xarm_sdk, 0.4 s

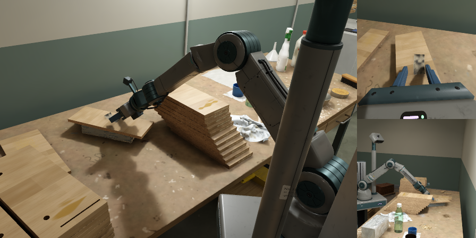R 487 607 82, 30 70 -65, 92 -40 0, 47. Camera -484 320 655, 86 4 -50, 7 -100 4
arm.set_servo_cartesian([486.6, 607.0, 82.2, 179.7, -49.5, 66.9])
arm.set_gripper_position(360)

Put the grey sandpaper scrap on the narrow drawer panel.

arm.set_servo_cartesian([458.0, 566.3, 149.2, 179.8, -49.5, 66.8])
